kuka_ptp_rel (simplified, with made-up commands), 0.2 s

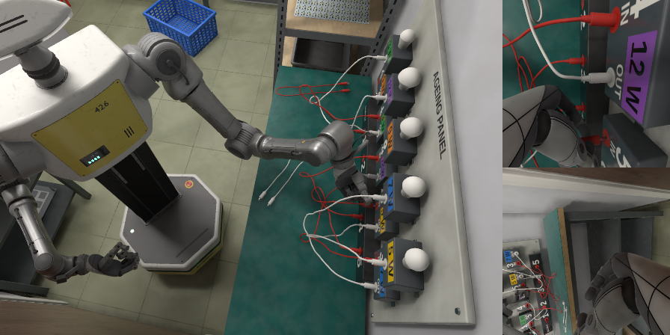R joints -41 12 4 125 97 -64 50, 265 -158 868, 14 94 31, 70 13 -70, 10, tips 17 32 122, 18 70 123, 7 47 80, -11 43 71. L joints 24 16 19 106 23 -95 156, 694 435 1001, 93 -26 -24, 20 -18 96, 0, tips 18 -38 123, 19 -61 124, 7 -48 67, -11 -46 60. Torso joints 796. Base. Camera 693 -6 1868, -34 29 -90, 69 72 -2

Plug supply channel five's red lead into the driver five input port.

L: PTP_REL {A1 0.31, A2 0.21, A3 0.08, A4 -0.73, A5 0.10, A6 0.33, A7 -0.19}
L: GRIP(0.5)
